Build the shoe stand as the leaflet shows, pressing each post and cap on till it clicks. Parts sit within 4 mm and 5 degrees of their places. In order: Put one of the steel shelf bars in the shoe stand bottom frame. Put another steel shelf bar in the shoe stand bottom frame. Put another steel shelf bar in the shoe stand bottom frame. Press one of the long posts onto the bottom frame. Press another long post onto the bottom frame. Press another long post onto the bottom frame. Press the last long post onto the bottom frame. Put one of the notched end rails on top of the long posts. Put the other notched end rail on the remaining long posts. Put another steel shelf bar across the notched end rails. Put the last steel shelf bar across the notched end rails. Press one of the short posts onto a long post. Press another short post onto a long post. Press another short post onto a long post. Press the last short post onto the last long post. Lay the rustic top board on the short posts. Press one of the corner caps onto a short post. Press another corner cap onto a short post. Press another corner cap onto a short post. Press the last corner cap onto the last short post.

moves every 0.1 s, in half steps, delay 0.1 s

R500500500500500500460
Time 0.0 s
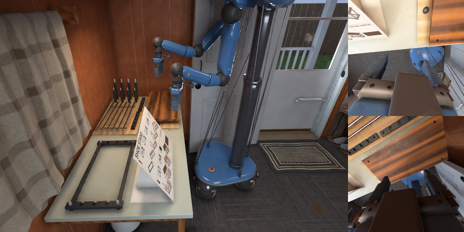C530 R468615614500600500525500597094e543575635 L501635519500600500525500597094e573599547

R509502511500500504460 L503506512
R521504527501498508460 L504516531
R538508549503498512500 L509526556500498498500
R554512569504498517460 L513536578501496494500
R563512580504498519460 L511540590501496492500
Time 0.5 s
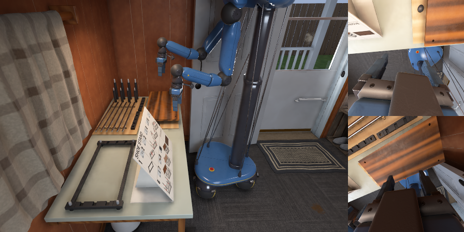C530 R474616622492600501524501597061e550581638 L502639528502600500524500597094e576599548

R565508582506496517469 L512540596504498486500
R565506582506496515500 L512540598504498482500
R563504580506498515500 L514540596504496482500
R563504578506498515500 L531544580504494486500
R563502576504498515500 L558550557503494494500
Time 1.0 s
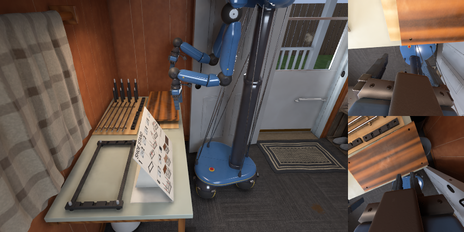C530 R492618645476597505521500598023e575595649 L506651555515599502521495598094e577599547

R555500563504498515500 L579550528502496504500
R541500545505498511500 L589546501499496512500
R525500525 L589540481498496516500
L584536470498496518500
R498500500500500500500 L566530472498498516500
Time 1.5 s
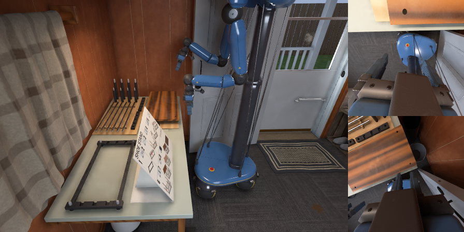C530 R503618658467594507520500598023e594599652 L529664557508600501517497599094e599596543

L545520477497498512500
L526510487
L511502495500500502500
hold
hold
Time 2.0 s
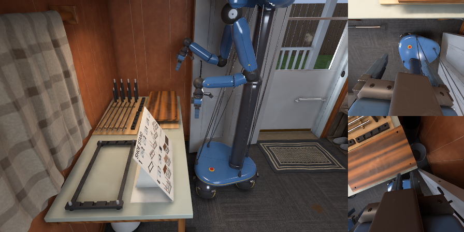C530 R503618658467594507520500598023e594599652 L538668553500600500516500599094e614590541

hold
B500500502
B501500507
B503499514
B505498520
B506498527
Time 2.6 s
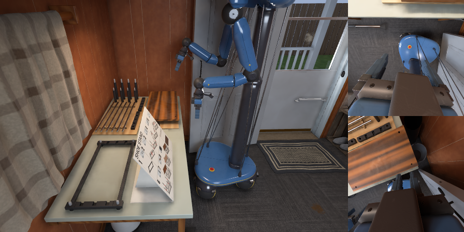C530 R501618656466594506517500598023e592599652 L538668552500600500514500599094e615590542

L498500502 B508498533
B509498540
R500500498 B510497545
B511497551
B513497556
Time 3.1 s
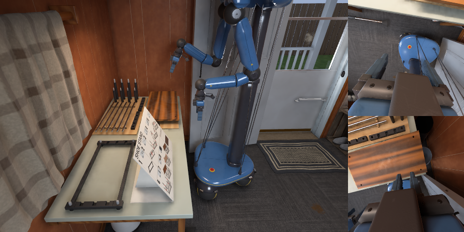C530 R489618643466594502504500600023e580599651 L540668545500600500500500600094e618590545

B514497561
B515496565
B515496569
B516496572
B517496575
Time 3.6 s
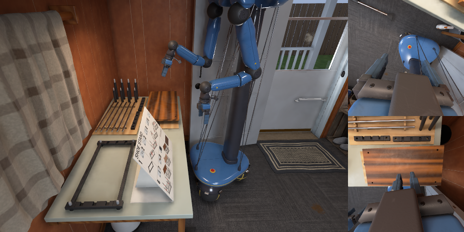C530 R474618616467594493479500598023e560599646 L547668534500600500476500597094e622590553

B518496578
B518496580
B518496581
B518496581
B518496582
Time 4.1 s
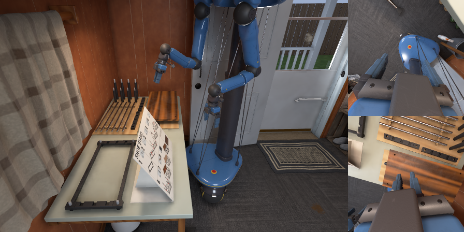C530 R464618578470594484451500587023e537599633 L559668522500600500448500585094e625590563

B518496582
B518496581
B518496579
B518496577
B517496574
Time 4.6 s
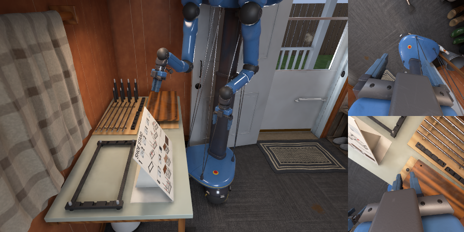C530 R467618538477594475426500567023e519599613 L575668514500600500424500565094e625590574

B516496571
B515496568
B514496565
B513497560
B512497554
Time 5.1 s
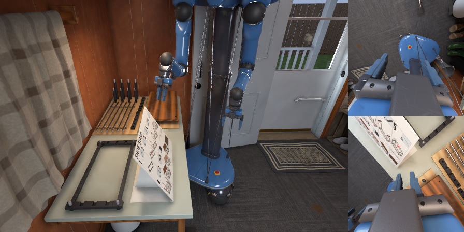C530 R479618506484594470411500545023e509599592 L589668512500600500409500541094e621590583

B511497549
B510497544
B509498538
B507498531
B505498525
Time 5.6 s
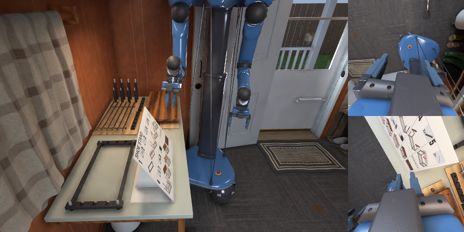C530 R492618486490594467404500528023e506599576 L599668512500600500403500524094e618590588

B504499519
B503499512
B501499505
hold
hold
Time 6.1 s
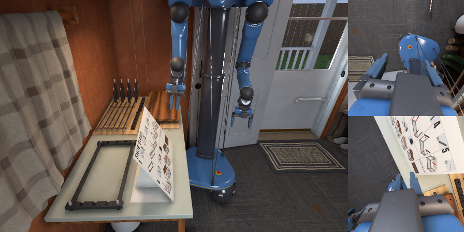C530 R498618480492594467402500521023e505599571 L603668513500600500402500518094e616590590

hold
hold
hold
R500502500 L500502500
R500510500e500510500 L500510500e500510500
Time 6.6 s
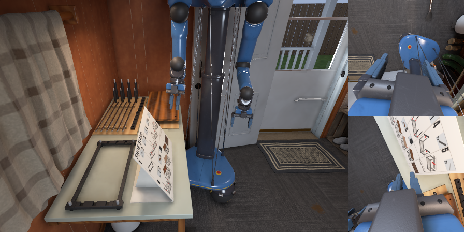C530 R498618480492594467402500521023e505599571 L603668513500600500402500518094e616590590

R500522500e500522498 L500520500e500522500
R500532500e500534498 L500532500e500534500
R500542500e500540502 L500542500e500540500
R500552500e499542506 L500552500e500542498
R500546500e500540502 L500546500e500542498
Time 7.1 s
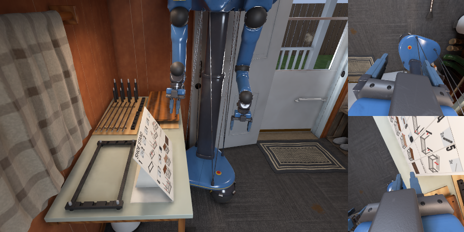C530 R498626480492594467402500521023e505606572 L603675513500600500402500518094e616597589

R500538500e500540498 L500538500e500540500
R500536500e500540498 L500538500e500540500
R500538500e500540500 L500540500e500540500
R500538500e500540500 L500540500e500540500
R500540500e500540500 L500538500e500540500
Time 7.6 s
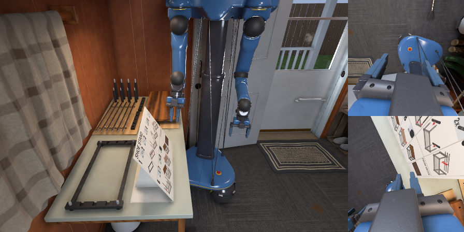C530 R498638480492594467402500521023e505617572 L603688513500600500402500518094e616609589

R500538500e500540500 L500538500e500540500
R500540500e500540500 L500540500e500540500
R500540500e500540500 L500540500e500540500
R500538500e500540500 L500538500e500540500
R500536500e500540500 L500536500e500540500
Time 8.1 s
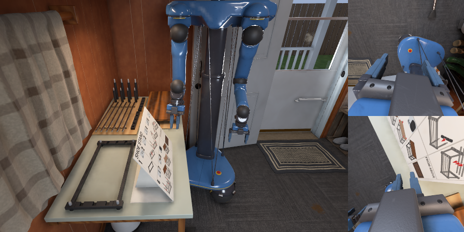C530 R498650480492594467402500521023e505628572 L603699513500600500402500518094e616620589

R500534500e500540498 L500534500e500540502
R500526500e501538494 L500526502e502536504
R500512500e500522496 L500512500e502520502
hold
hold
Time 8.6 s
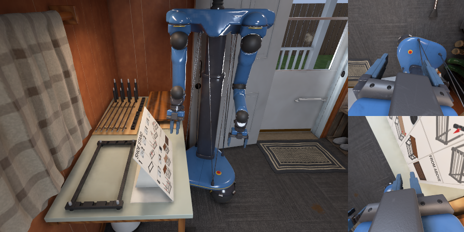C530 R498657480492594467402500521023e505638571 L603706513500600500402500518094e616629590

hold
hold
hold
E492499
E471496
E440492
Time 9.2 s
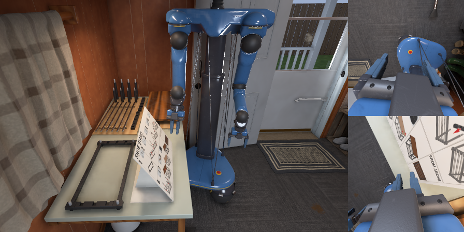C530 R498657480492594467402500521023e505638571 L603707513500600500402500518094e616629589

E408487
E381483
E362480
E354479
E357480
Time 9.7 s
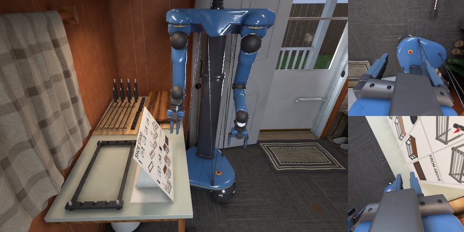C530 R498657480492594467402500521023e505638571 L603707513500600500402500518094e616629589

E371482
E394485
E426490
hold
hold
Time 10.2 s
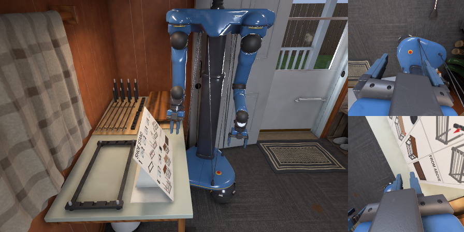C530 R498657480492594467402500521023e505638571 L603707513500600500402500518094e616629589

hold
hold
hold
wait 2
R500488520
R497476540499502502500
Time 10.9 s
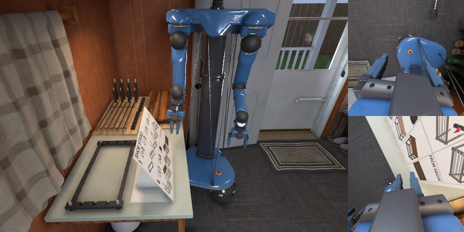C530 R498657481492594467402500521023e505638571 L603707513500600500402500518094e616629589

R492464560498502504500
R482456571497502505500
R454458567497500507500
R426466554497498507500
R409474539497498505500
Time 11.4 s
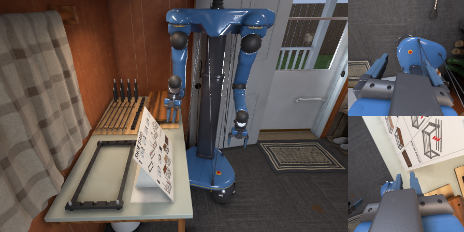C530 R490647497488593464403496522023e506638582 L603707513500600500402500518094e616629589

R399478528496498505500
R395482522495496506500 L500500500
R395486517497496507500
R394488515497496507500
R392490514497496507500
